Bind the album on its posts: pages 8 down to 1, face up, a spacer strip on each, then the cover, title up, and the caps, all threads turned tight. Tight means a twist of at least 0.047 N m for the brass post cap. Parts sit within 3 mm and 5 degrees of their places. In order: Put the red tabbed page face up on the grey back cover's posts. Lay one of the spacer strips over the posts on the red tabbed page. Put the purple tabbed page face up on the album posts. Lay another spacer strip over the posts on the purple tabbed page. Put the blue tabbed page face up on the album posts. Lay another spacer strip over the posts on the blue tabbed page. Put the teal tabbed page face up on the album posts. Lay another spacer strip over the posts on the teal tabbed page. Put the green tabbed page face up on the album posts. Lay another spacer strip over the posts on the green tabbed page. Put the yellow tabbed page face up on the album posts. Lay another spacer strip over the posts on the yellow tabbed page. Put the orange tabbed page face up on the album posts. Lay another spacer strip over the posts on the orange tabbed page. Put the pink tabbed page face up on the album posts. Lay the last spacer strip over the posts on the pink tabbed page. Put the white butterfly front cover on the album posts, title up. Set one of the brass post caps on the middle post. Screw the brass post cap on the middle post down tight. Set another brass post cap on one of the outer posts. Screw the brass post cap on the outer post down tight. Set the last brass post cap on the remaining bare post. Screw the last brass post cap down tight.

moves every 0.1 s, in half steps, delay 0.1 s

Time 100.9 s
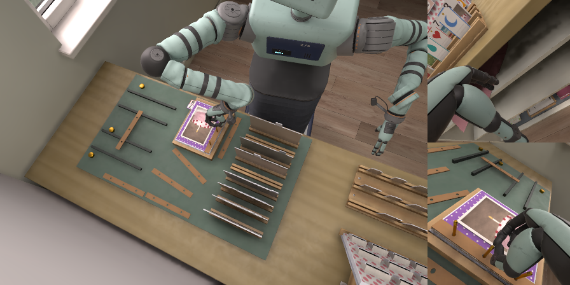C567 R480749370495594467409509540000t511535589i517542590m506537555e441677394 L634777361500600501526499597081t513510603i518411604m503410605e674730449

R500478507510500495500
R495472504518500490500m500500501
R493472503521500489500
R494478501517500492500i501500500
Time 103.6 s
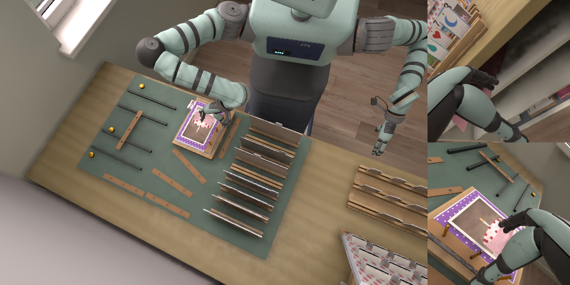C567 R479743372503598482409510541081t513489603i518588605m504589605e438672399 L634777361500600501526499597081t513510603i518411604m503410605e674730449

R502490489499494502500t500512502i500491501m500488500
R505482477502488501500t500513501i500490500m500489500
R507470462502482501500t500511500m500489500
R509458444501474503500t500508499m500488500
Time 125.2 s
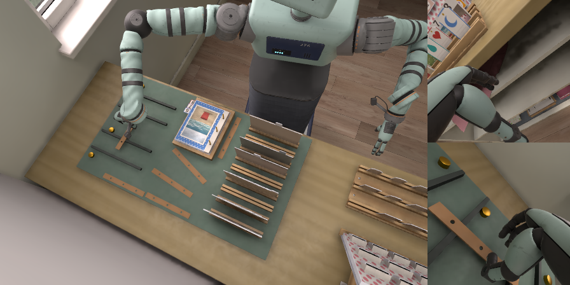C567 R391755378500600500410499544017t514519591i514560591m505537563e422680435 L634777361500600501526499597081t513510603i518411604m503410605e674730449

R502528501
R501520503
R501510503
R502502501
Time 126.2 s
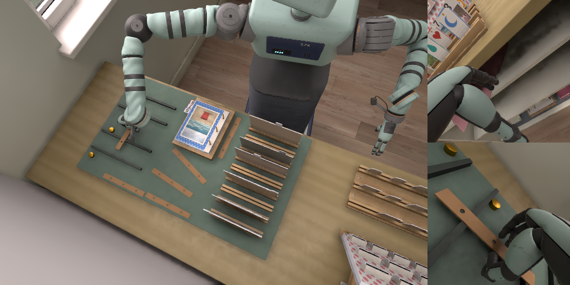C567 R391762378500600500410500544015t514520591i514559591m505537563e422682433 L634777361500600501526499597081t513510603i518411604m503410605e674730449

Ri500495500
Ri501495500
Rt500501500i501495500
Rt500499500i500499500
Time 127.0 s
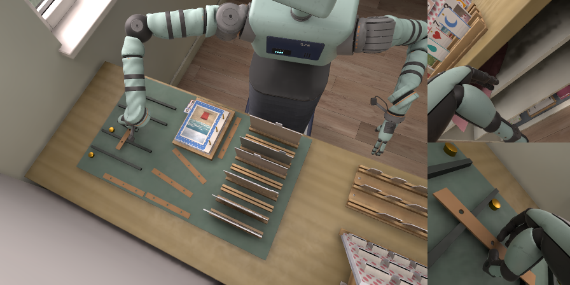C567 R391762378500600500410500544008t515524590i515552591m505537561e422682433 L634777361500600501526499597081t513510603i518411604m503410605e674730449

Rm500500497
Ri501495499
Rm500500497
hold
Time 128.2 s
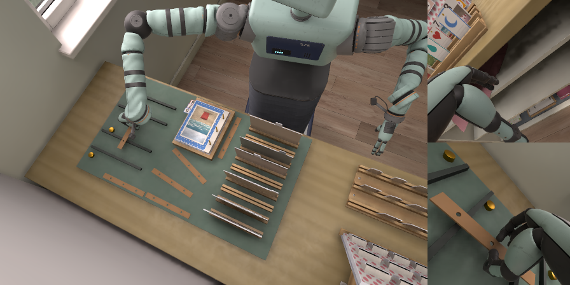C567 R395756378500600499410500544008t514524591i515552592m505538554e422680435 L634777361500600501526499597081t513510603i518411604m503410605e674730449

R600476492496500500500
R609478493496500500500
R610478494497500498500
R611480492497500498500
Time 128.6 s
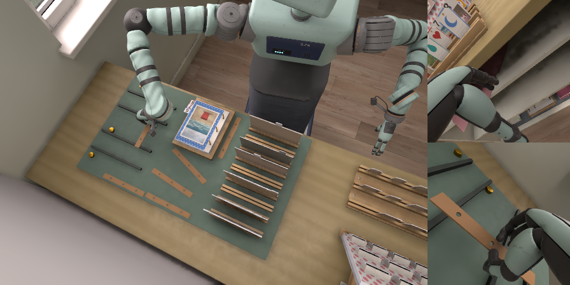C567 R417751376500600496410501544008t514524591i515552592m505538554e423678434 L634777361500600501526499597081t513510603i518411604m503410605e674730449

R611480492497500498500
R611478492497500498500
R611480492497500498500
R611480492497500498500
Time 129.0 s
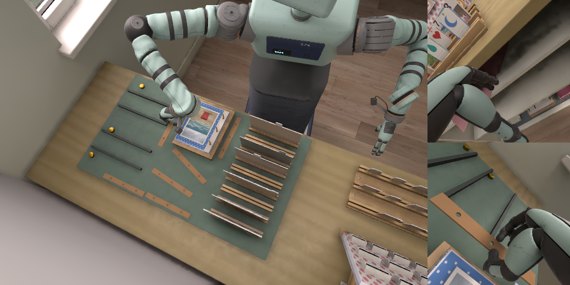C567 R441747374500600493410503544008t514524591i515552592m505538554e424677426 L634777361500600501526499597081t513510603i518411604m503410605e674730449

R611480492497500498500
R611478492495500497500e533492421
R609480493e543488416
R594486493497500498500e543496425
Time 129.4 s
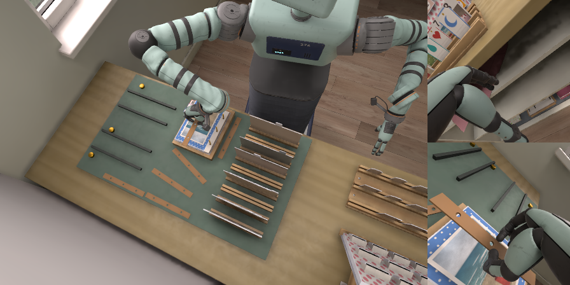C567 R465743372501599489410506544008t514524591i515552592m505538554e430677411 L634777361500600501526499597081t513510603i518411604m503410605e674730449

R576494496
R546502498
R521506501
Rt501504498
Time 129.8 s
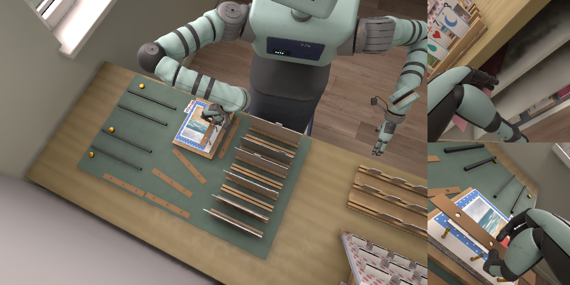C567 R479743371501599488410506543008t514524591i515552592m505538554e438677398 L634777361500600501526499597081t513510603i518411604m503410605e674730449

Re503492499
hold
hold
hold
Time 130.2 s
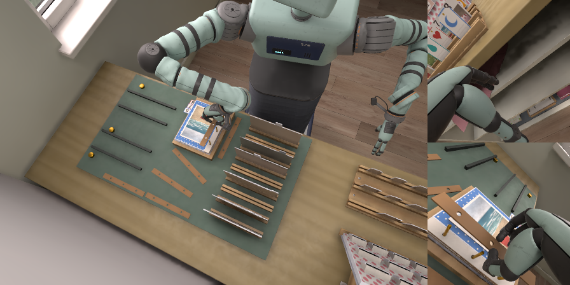C567 R479743371502599488410507543008t515524591i515552592m505538554e439676397 L634777361500600501526499597081t513510603i518411604m503410605e674730449

hold
R499498502
R497498501
hold
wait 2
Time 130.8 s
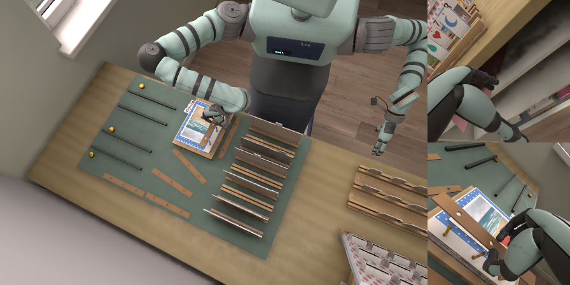C567 R479743371502599488410507543008t515524591i515552592m505538554e439677397 L634777361500600501526499597081t513510603i518411604m503410605e674730449

R503502502
R509504501503498499500
R511506498506498499500
R512508496506498499500
R508508498
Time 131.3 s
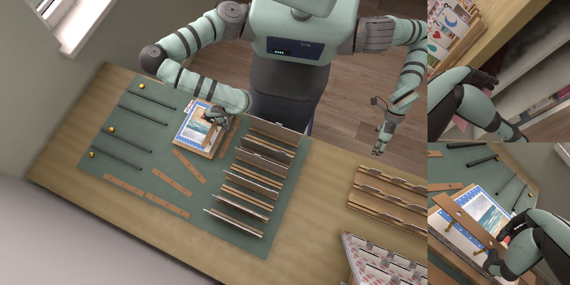C567 R480744370502599490410506543008t515524591i515552592m505538554e440677395 L634777361500600501526499597081t513510603i518411604m503410605e674730449

R502506501501500498500
R499504502
R499504502
R501504503
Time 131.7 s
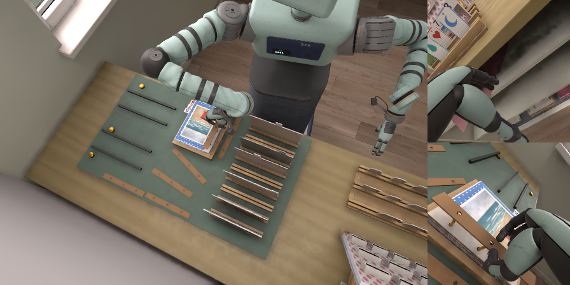C567 R481746370503600492410506543008t515524591i515552592m505538554e441679394 L634777361500600501526499597081t513510603i518411604m503410605e674730449

hold
hold
R499498502
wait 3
R499500502
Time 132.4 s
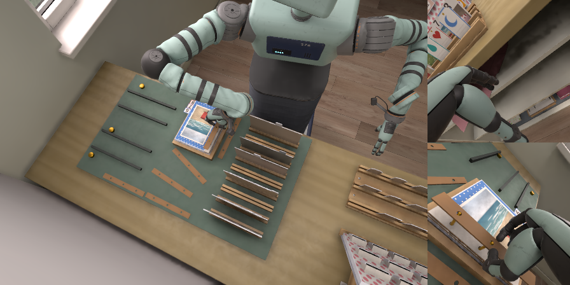C567 R482747370503600492410506543008t515524591i515552592m505538554e441680394 L634777361500600501526499597081t513510603i518411604m503410605e674730449

R499506502
R501508503
R501506503
R501504503
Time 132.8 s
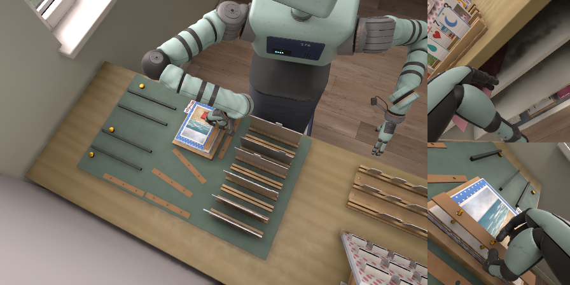C567 R482749370503600492410506543008t515524591i515552592m505538554e441681393 L634777361500600501526499597081t513510603i518411604m503410605e674730449

hold
R499498502
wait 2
R499500502
R501504503
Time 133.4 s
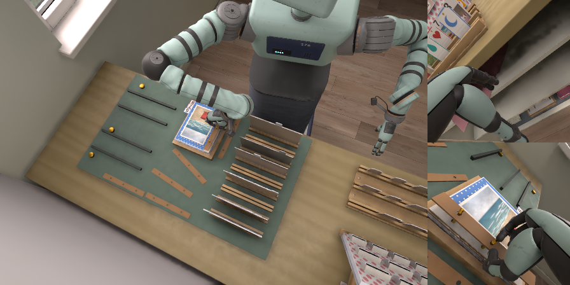C567 R482750370503600492410506543008t515524591i515552592m505538554e441681393 L634777361500600501526499597081t513510603i518411604m503410605e674730449

R501514503
R499520502
R499518502
R499512502
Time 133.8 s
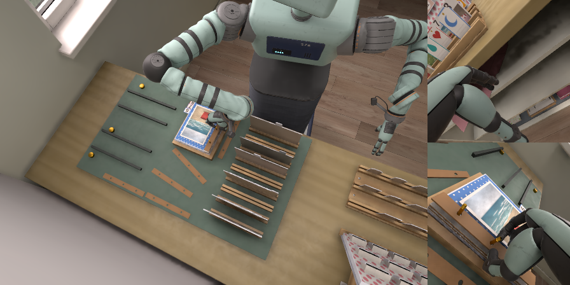C567 R482753370503600492410506543008t515524591i515552592m505538554e441683393 L634777361500600501526499597081t513510603i518411604m503410605e674730449

R501506503
hold
hold
hold
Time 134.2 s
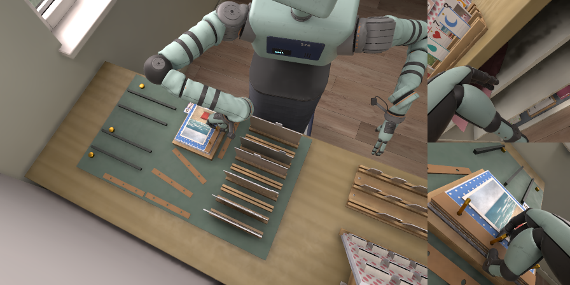C567 R482755370503600492410506543008t515524591i515552592m505538554e441685392 L634777361500600501526499597081t513510603i518411604m503410605e674730449

Rt500502500i500498499
Rt499500500i500499500
Rt500499500i500501500
Rt500498500i500502500
Rt500497500i500503500
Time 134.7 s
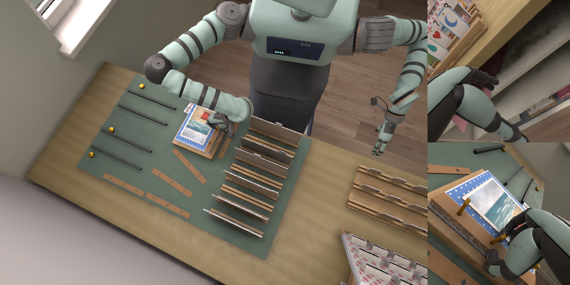C567 R482755370503600492410506543008t515524591i515552592m505538554e441685392 L634777361500600501526499597081t513510603i518411604m503410605e674730449

Rt499495500i499506500m500500502
Ri499507500m500499504
Rt499498499i499505499m500499506
Rm500500505
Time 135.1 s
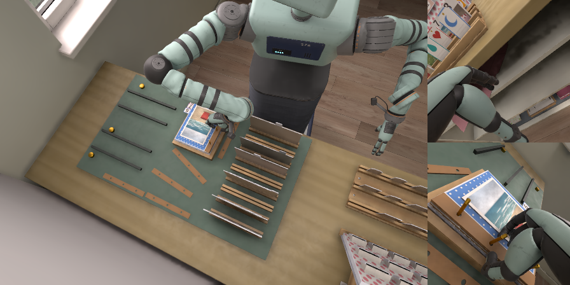C567 R482755370503600492410506543015t514519591i514557592m505537556e441685392 L634777361500600501526499597081t513510603i518411604m503410605e674730449

Ri499503500m500500504
R498498503
hold
R498494503
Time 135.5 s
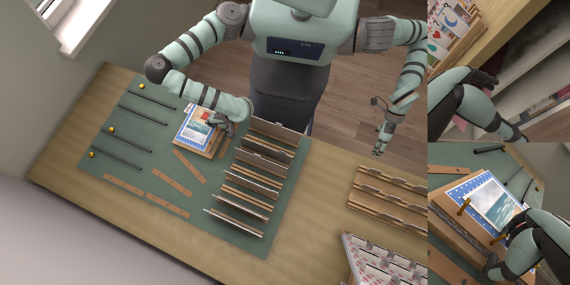C567 R482755370503600492410506542016t514519590i514559591m505537562e441685392 L634777361500600501526499597081t513510603i518411604m503410605e674730449

R498488503
R498476503
R498462503i499503501
R499454502i500501500
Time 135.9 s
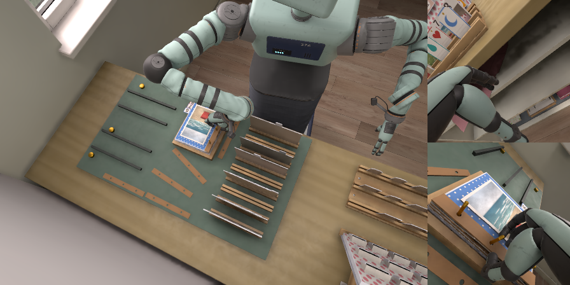C567 R482753370503600492410506543017t514519590i514560591m505537562e441683393 L634777361500600501526499597081t513510603i518411604m503410605e674730449

R500454500i500499500
R500460500
R499472502
R499484502i500499500
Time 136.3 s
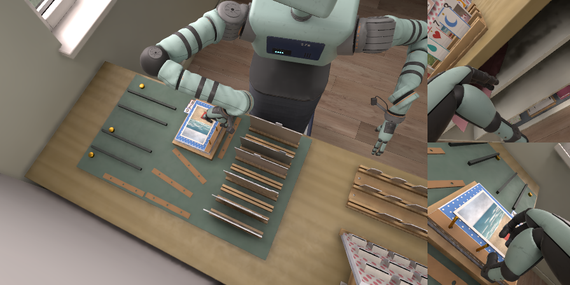C567 R482744370503600492410506543017t514519590i514561592m505537562e441677394 L634777361500600501526499597081t513510603i518411604m503410605e674730449

hold
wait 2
Rt500500501i500501501m500500501
Rt501496507i500507508m500501510
Rt501485513i501518513m499509527
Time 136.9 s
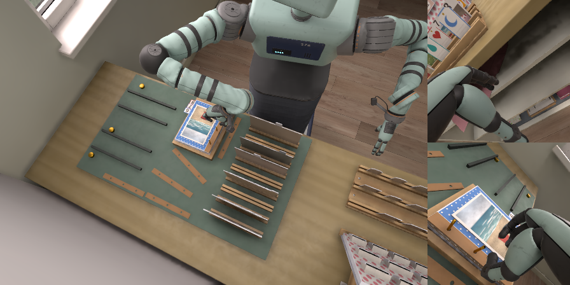C567 R482742370503600492410506543017t514519590i514560592m505537562e441675395 L634777361500600501526499597081t513510603i518411604m503410605e674730449

Rt501476512i503523511m498533539
Rt500475506i504519505m499550532
Rt498484501m500538516
Ri502505499m500525503
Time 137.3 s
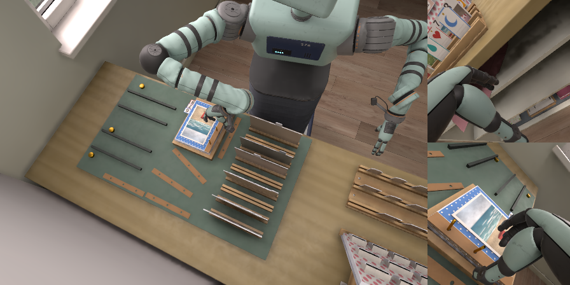C567 R482742370503600492410506543065t515497604i516585605m503564603e441675395 L634777361500600501526499597081t513510603i518411604m503410605e674730449

Rm500511499
hold
R500496500t500505501i500494501m500492500
R501494498500496500500t500511501i500488501m500488500
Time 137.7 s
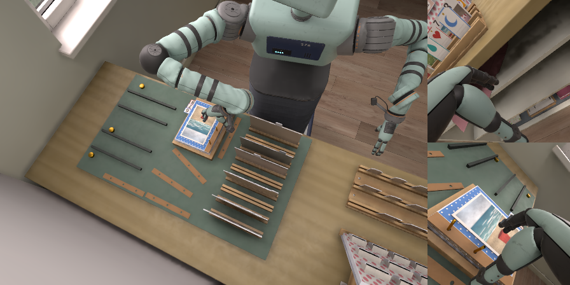C567 R482742370503600492410506543081t513490603i518589604m504589605e441675395 L634777361500600501526499597081t513510603i518411604m503410605e674730449

R503490495499488502500t500514501i500488501m500488500
R505486492501482503500t500512500i500489500m500488500
R507480485501474503500t500511500i500489500m500488500e511486493
R508476479499468502500t500512500i500490500m500488500
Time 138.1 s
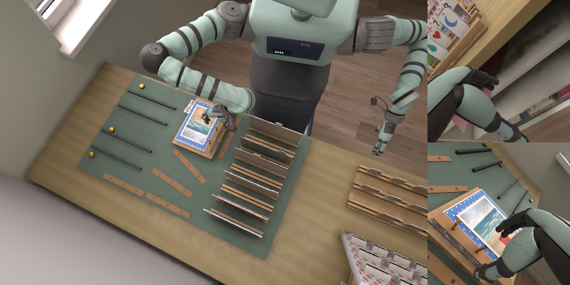C567 R482740369503600492407505535059t513503605i518575606m504575605e442673394 L634777361500600501526499597081t513510603i518411604m503410605e674730449

R509476478501464503500t500512500i500489500m500488500
R509474478501462503500t500511500i500488500m500489500
R510474476501462503500t500509500i500494500m500495500
R510474476501460503500t500503500i500495500m500496500
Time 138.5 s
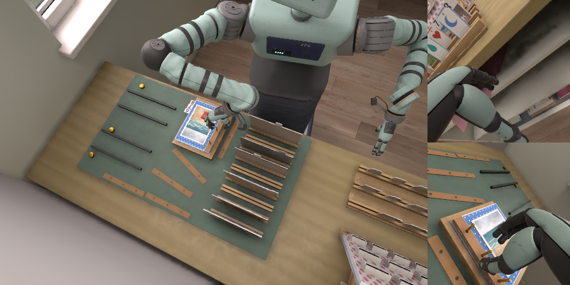C567 R484736363503600494400503509032t513516605i518562606m504560605e445668393 L634777361500600501526499597081t513510603i518411604m503410605e674730449

R509474478501460503500m500499500
R511474479499462502500t500503499i500495499m500497499
R512474477500462500500t500502500i500499500m500499500
R510472476502462501500
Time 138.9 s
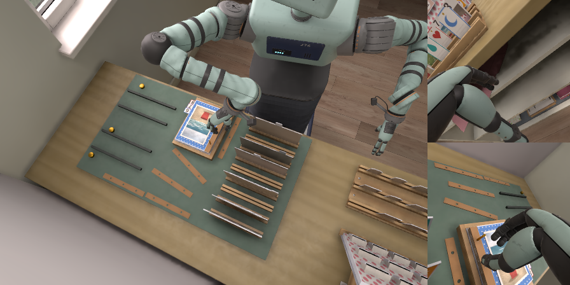C567 R487730358502600495402501480023t513520605i518556606m504557605e446663395 L634777361500600501526499597081t513510603i518411604m503410605e674730449

R510472476501462503500m500501500
R517474473499462502500i500501500
R526474469499462502500
R537474464501462503500
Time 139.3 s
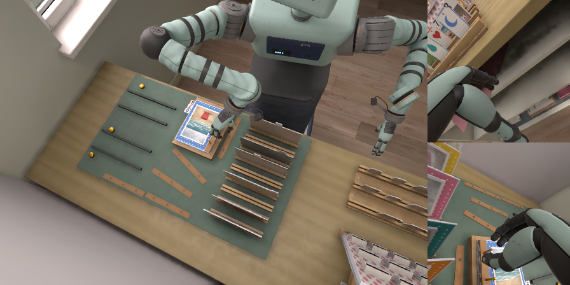C567 R490725352502600497412500452022t513522605i518556606m504557605e446659396 L634777361500600501526499597081t513510603i518411604m503410605e674730449

R550474458501462503500
R561474451499462502500
R567474450499462502500e536504466
R569474451499462502500
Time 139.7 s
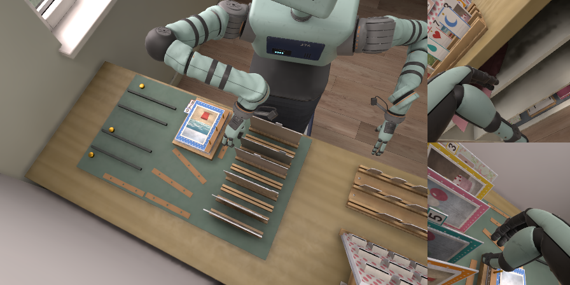C567 R501720342500600498430499429022t513522605i518557606m504557605e452657392 L634777361500600501526499597081t513510603i518411604m503410605e674730449

R562476454500466500500
R552480462500472500500
R539484472500478500500
R525490483498486499500
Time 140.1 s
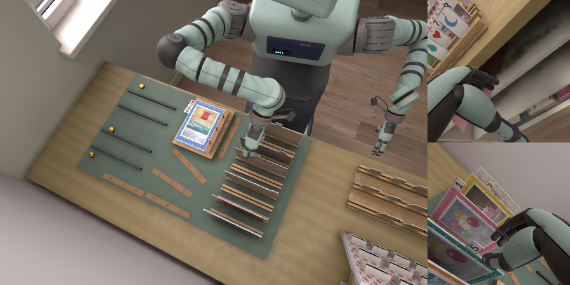C567 R515715332499600499450498413022t513522605i518557606m504557605e460658386 L634777361500600501526499597081t513510603i518411604m503410605e674730449

R513494491498492499500
hold
hold
R498496503
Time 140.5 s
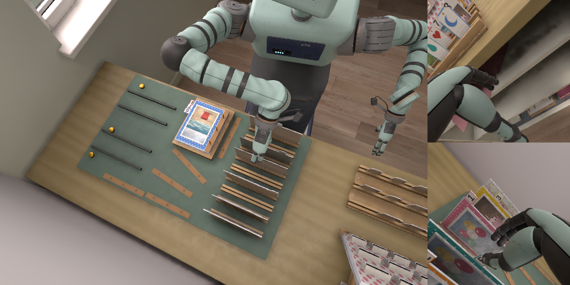C567 R518714329499600498457498410022t513522605i518557606m504557605e462658384 L634777361500600501526499597081t513510603i518411604m503410605e674730449

hold
hold
R500504504t500503500i500497500m500498500
R501514506t500504499i500497499m500499500
R501526506t500508498i500494498m500498499
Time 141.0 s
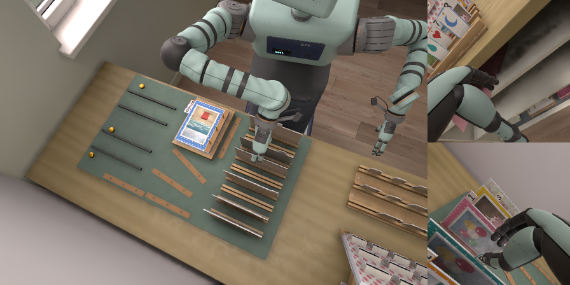C567 R519715329499600498457498410020t513523605i518555606m504556605e462658384 L634777361500600501526499597081t513510603i518411604m503410605e674730449

R502536508t500501500i500499500m500501500
R502542508t500503499i500498500m500499500
R502544508t500503499i500498500m500499500
R502538508497500501500t500498500i500501500m500498500
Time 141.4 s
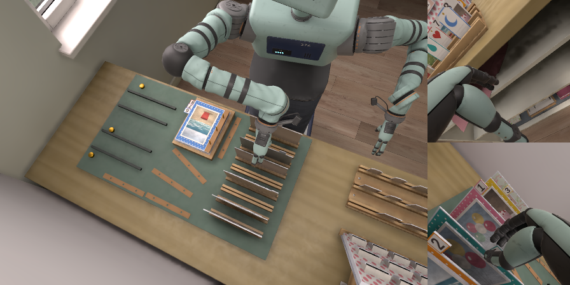C567 R519724330499600498457498410014t513527604i518552605m504555605e463662382 L634777361500600501526499597081t513510603i518411604m503410605e674730449

R500532507t499496501
R501522506
R500512504t500498501
R498504503
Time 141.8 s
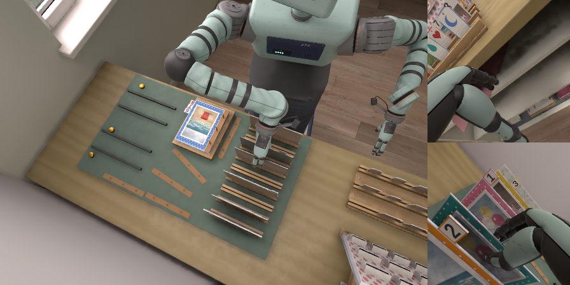C567 R520730331499600497457497410016t513525604i518553605m504554605e463666380 L634777361500600501526499597081t513510603i518411604m503410605e674730449

hold
R499498502
hold
Rt500503500i500498500m500498500
Rt500505500i500496500m500496500
Rt500505500
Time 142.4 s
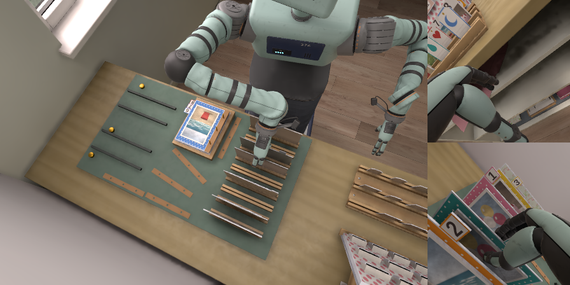C567 R520731331499600497457497410016t513525605i518553605m504553605e463666380 L634777361500600501526499597081t513510603i518411604m503410605e674730449

Rt500505500i500496500m500496500
Rt500505500i500496500m500496500
Rt500505500i500496500m500496500
Rt500505500i500496500m500496500
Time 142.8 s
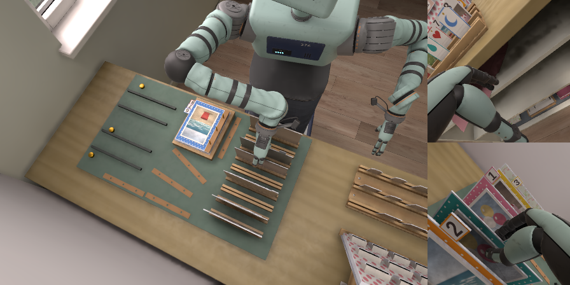C567 R520731331499600497457497410005t513531605i518549605m504549605e463666380 L634777361500600501526499597081t513510603i518411604m503410605e674730449

Rt500501499m500501500
Rt500505498i500498499m500500499
Rt501510496i499495498m500498499
Rt501513495i499494497m500496498
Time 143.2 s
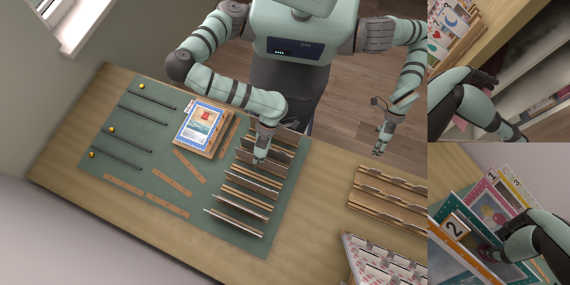C567 R520731331499600497457497410003t513532605i518547606m504548605e463666380 L634777361500600501526499597081t513510603i518411604m503410605e674730449

Ri499493497
Rt501511496
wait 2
R499490502m500497499
R496484502
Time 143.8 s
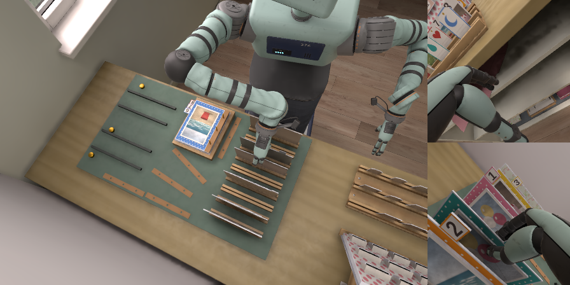C567 R520731331499600497457497410001t513534604i517547605m504547605e463666380 L634777361500600501526499597081t513510603i518411604m503410605e674730449

R491474504
R484462507
R466452512
R449448520e455486538
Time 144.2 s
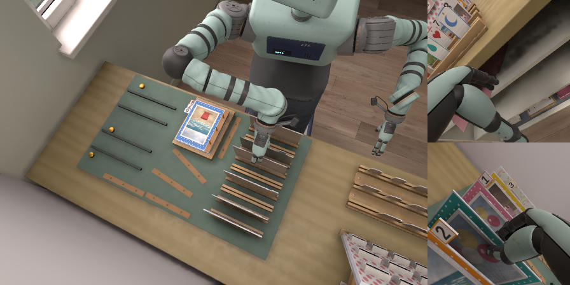C567 R518726331499600497457497410001t513534604i517547605m503547605e461663382 L634777361500600501526499597081t513510603i518411604m503410605e674730449

R430448529e440486554
R415450537
R409448539
R408450541
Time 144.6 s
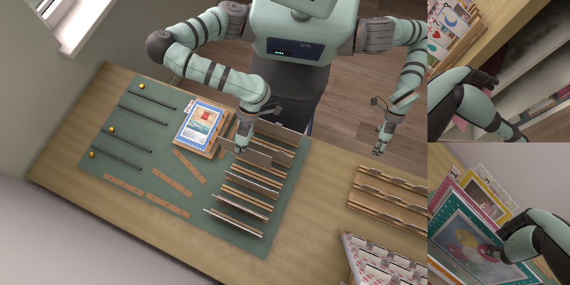C567 R504715337499600497457497410001t513534604i517547605m503547605e448659394 L634777361500600501526499597081t513510603i518411604m503410605e674730449

R411454541503502499500
R416460539503504495500
R424472537504508490500
R432482537507514485500
